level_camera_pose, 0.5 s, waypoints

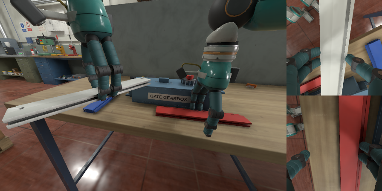R 162 167 238, 0 100 1, 20 -1 98, 92, tips 0 -55 145, 12 54 147, -12 54 147. L -91 73 207, 0 100 -1, -69 1 72, 42, tips 0 29 145, 12 -30 146, -12 -31 146. Base. Head 0 24. Camera 1054, 0 41 91, 100 0 0
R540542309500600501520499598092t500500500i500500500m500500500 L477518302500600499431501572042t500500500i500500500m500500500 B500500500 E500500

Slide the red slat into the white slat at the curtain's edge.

R539542302500600501521499598092t500501500m500499500 L477518302500600499431501572028t500473490i500523493m500522494 E499500
